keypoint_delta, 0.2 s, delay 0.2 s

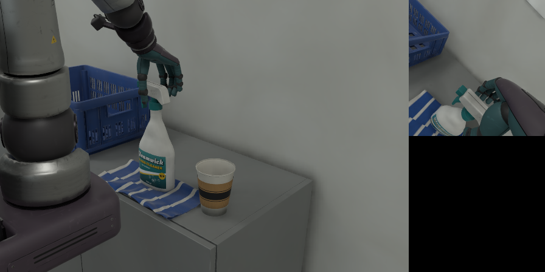R -110 298 1010, 0 100 0, 53 0 85, 63, tips 15 8 124, 21 86 125, 4 86 125, -13 86 122, -28 88 109. Camera 544, 1 37 93, 100 -2 0

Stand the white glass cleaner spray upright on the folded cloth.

R504452500497500495502500503t500500500i500500500m500500500r500500500l500499500
